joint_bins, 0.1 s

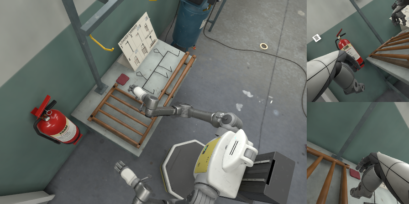R joints 39 14 -27 99 -16 -86 51, 750 -169 139, 39 -11 -91, 87 -29 40, 60, tips 12 12 134, 25 89 135, 7 89 136, -11 90 132. L joints -2 12 26 130 -137 65 159, 534 299 104, 56 -10 -82, -81 14 -57, 46, tips 13 -20 134, 25 -82 135, 7 -82 135, -11 -82 131. Torso joints 432. Base. Camera 418 316 1373, 13 -38 -92, -86 -50 9

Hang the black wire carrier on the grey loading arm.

126 128 136 130 126 124 133 182 128 125 128 128 130 128 128 130 128 128 131 128 128 128 128 128 128 128 128 111 128 128 128 128 128 128 128 128 128 128 128 128 128 128 128 128
